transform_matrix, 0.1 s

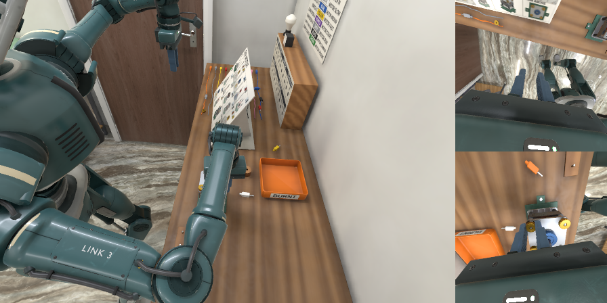R 456 -86 120, 0 0 -100, -99 15 0, 18. L 360 299 324, 1 -1 -100, -27 -96 0, 23. Base. Camera 344 -461 687, 20 66 -72, 97 -23 7
right matrix: -0.154 -0.988 0.004 0.456 -0.988 0.154 0.003 -0.086 -0.003 -0.003 -1.000 0.120; gripper: 0.018
left matrix: 0.963 -0.271 0.009 0.360 -0.270 -0.963 -0.007 0.299 0.010 0.004 -1.000 0.324; gripper: 0.023
base: 0.000 0.000 0.000

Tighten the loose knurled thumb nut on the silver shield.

right matrix: -0.153 -0.988 0.003 0.455 -0.988 0.153 0.003 -0.086 -0.004 -0.003 -1.000 0.120; gripper: 0.008
left matrix: 0.963 -0.270 0.009 0.360 -0.270 -0.963 -0.007 0.299 0.011 0.004 -1.000 0.324
